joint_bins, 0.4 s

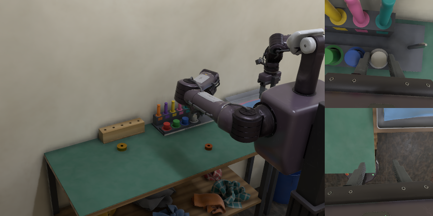R joints 135 45 -129 107 -78 27 137, 469 -250 191, 0 0 -100, 12 -99 0, 60. L joints 90 13 -101 70 -66 -18 149, 646 42 46, 43 2 -90, 5 -100 0, 40. Torso joints 664. Base. Camera -765 1017 1038, 76 -43 -49, -47 -88 4

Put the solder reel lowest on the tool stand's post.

125 125 129 124 129 128 128 138 136 131 135 135 116 131 132 93 128 128 128 128
